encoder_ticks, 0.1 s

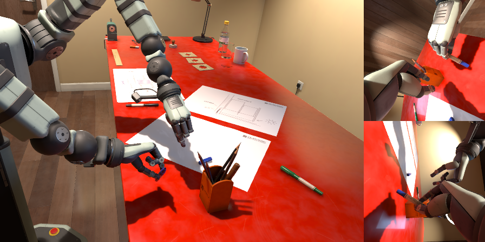R joints 118 -10 24 93 -24 31 -77, 568 121 79, 63 20 -75, 15 91 38, 2, tips 13 29 105, 13 49 105, 6 38 54, -9 35 48. L joints 142 20 -3 109 -22 8 -60, 574 212 126, 32 3 -95, -73 65 -23, 7, tips 13 -24 105, 13 -52 107, 6 -37 63, -8 -34 55. Torso joints 785. Camera 845 -316 525, -40 77 -50, 87 50 7
3392,1939,2318,3105,1779,2396,1175,2,13,29,105,13,49,105,6,38,54,-9,35,48,3659,2271,2017,3288,1799,2136,1368,7,13,-24,105,13,-52,107,6,-37,63,-8,-34,55,785

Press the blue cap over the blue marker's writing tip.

3368,1938,2245,3074,1616,2351,1019,0,14,35,103,14,43,103,6,37,55,-9,35,49,3649,2223,2008,3281,1873,2188,1406,20,13,-16,104,13,-62,105,6,-37,63,-8,-33,55,785
